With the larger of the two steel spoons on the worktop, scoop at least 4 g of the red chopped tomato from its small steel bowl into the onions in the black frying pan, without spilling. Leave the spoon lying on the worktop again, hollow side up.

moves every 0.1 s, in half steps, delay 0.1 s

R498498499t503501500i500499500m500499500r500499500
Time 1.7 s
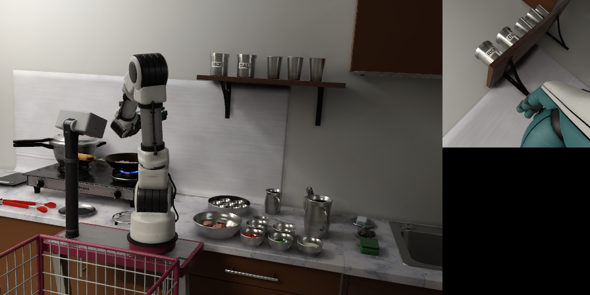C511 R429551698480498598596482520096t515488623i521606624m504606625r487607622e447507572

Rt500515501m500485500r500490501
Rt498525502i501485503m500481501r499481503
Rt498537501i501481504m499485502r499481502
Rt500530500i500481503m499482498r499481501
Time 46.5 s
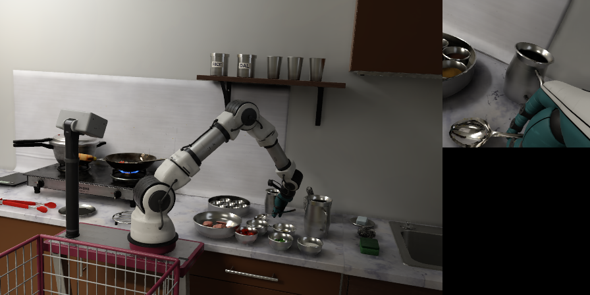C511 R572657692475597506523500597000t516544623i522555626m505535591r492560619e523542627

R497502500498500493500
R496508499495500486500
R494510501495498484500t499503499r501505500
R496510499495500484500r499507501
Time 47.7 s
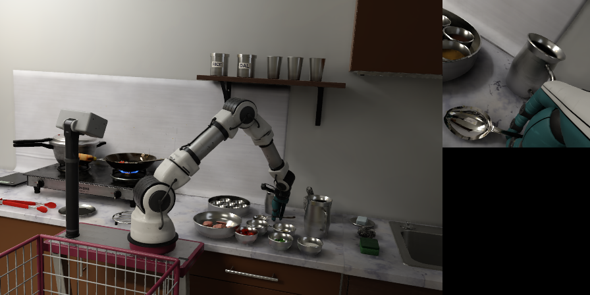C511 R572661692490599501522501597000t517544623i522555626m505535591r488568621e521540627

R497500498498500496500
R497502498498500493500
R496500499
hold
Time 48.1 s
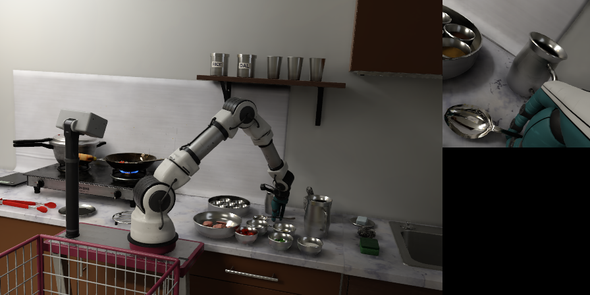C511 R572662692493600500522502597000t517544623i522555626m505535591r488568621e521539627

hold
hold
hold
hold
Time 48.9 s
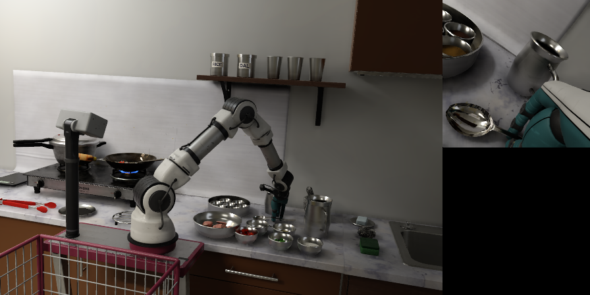C511 R572662692493600500522502597000t517537624i521558626m505534592r488571621e521539627

Rt499492501i500504500
Ri500504500
Ri500504500
Ri500504500
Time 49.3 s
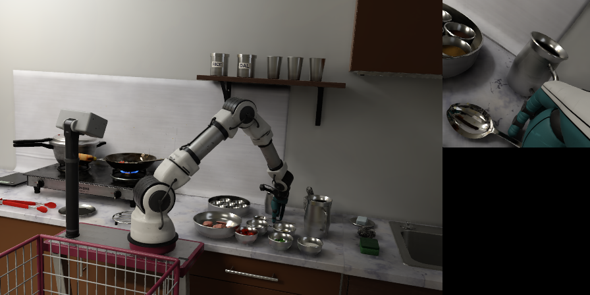C511 R572662692493600500522502597006t515528625i521563626m505535593r488572621e521539627

Ri500504500
Ri500504500
Ri500505500
hold
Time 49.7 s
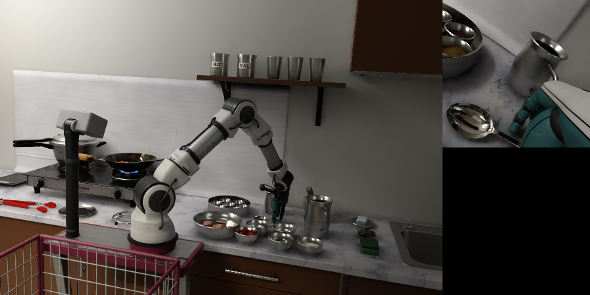C511 R572662692493600500522502597009t515528625i520568626m505535593r488572621e521539627

hold
hold
hold
hold
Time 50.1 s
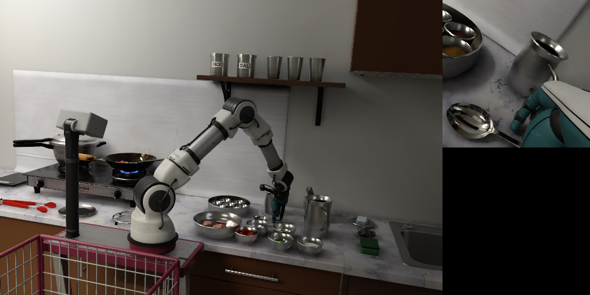C511 R572662692493600500522502597010t515527625i520570626m505535593r488572621e521539627

R498476499t500493500i501502500m500518523r500501500
R498450499t500482500i501514500m499543532r500513500
R497422498501500498500t500471500i500526500m499559527r500519501
R494410495504500495500t500470499i500529499m499548512r500528501
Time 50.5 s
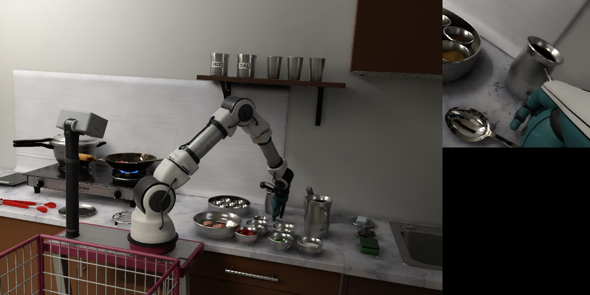C511 R572656692493600500522502597039t515517625i521579626m505562620r488579622e516535626

R487398490507500490500t500476498r500523500
R482400487511500486500i500510499m500516500r500515499
R476402482517500480500i500504499m500509499
R471404476522500474500
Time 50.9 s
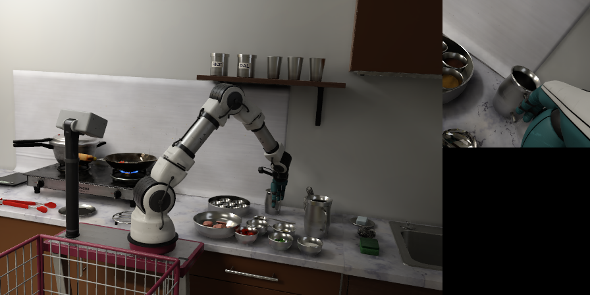C511 R570637691501600506522494597096t515488623i521605625m504603626r488605622e505523617

R466408472524500471500e432448434
R466418472524500471500
R472436477519500474500i500503499
R483456482513500482500
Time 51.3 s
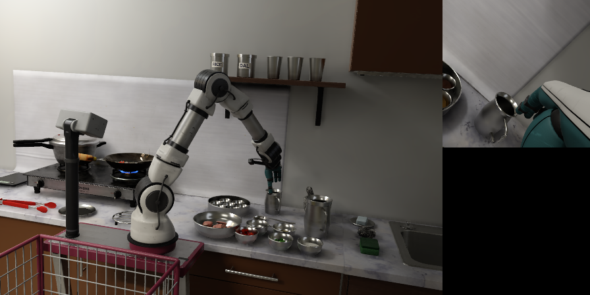C511 R564618686522595524519472594096t515488623i521603625m504606625r488606622e491514606

R489474492507500490500
hold
hold
hold
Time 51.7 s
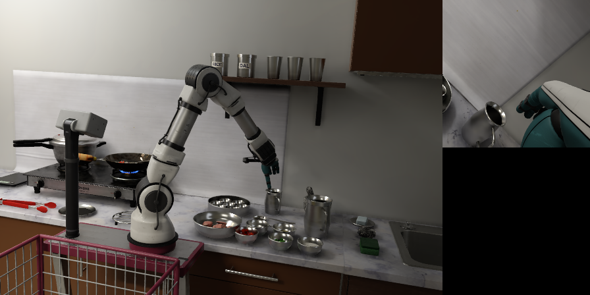C511 R563615685526593527518468593096t515488623i521605624m504606625r488606622e488513604

hold
hold
hold
hold
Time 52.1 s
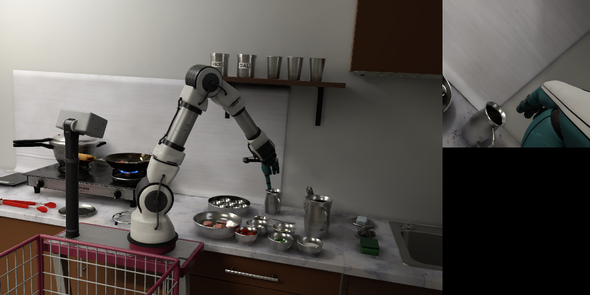C511 R563615685526593527518468593096t515488623i521605624m504606625r488606622e488513604

hold
hold
hold
hold
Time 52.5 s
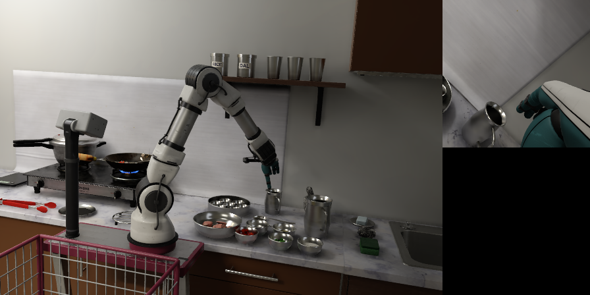C511 R563615685526593527518468593096t515488623i521605624m504606625r488606622e488513604

hold
hold
hold
hold
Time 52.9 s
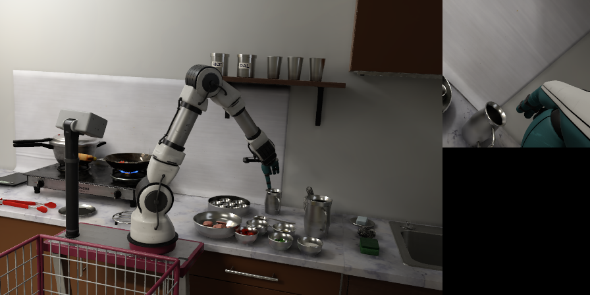C511 R563615685526593527518468593096t515488623i521605624m504606625r488606622e488513604

hold
hold
hold
hold
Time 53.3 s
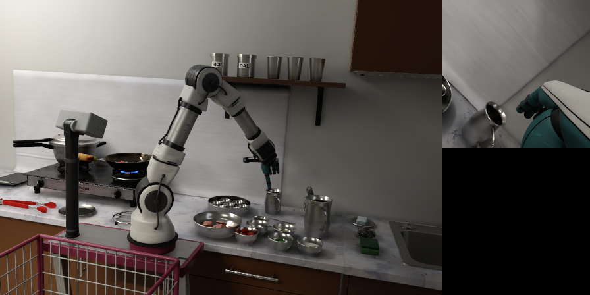C511 R563615685526593527518468593096t515488623i521605624m504606625r488606622e488513604

hold
hold
hold
hold
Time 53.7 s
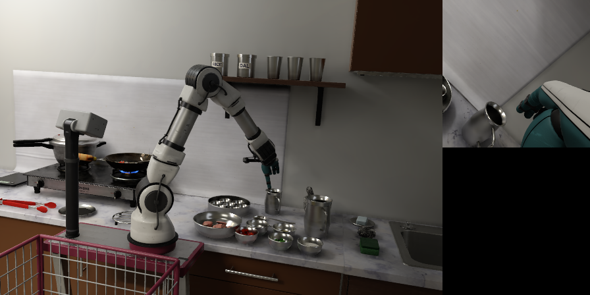C511 R563615685526593527518468593096t515488623i521605624m504606625r488606622e488513604

hold
hold
hold
hold
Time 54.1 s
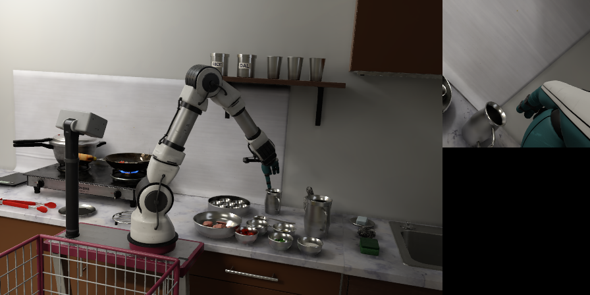C511 R563615685526593527518468593096t515488623i521605624m504606625r488606622e488513604

hold
hold
hold
hold
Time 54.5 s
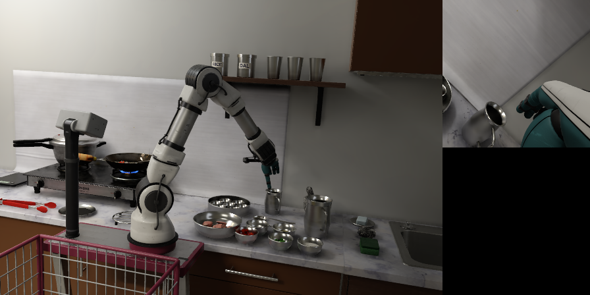C511 R563615685526593527518468593096t515488623i521605624m504606625r488606622e488513604

done
